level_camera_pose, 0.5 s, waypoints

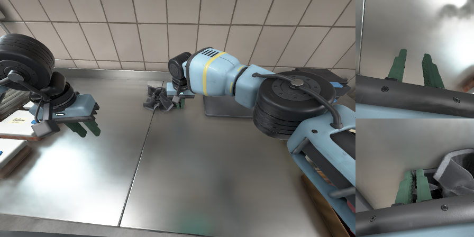R 11 391 464, -1 98 18, -100 -1 -2, 8. L -257 297 235, -1 100 9, -99 0 -10, 29. Base. Head 3 46. Camera 406, 0 72 70, 100 0 0
R503598366499598518400499498008 L436574309499600509401500490029 B500500500 E500500

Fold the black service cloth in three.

R502599366499598518400500497005 E499502
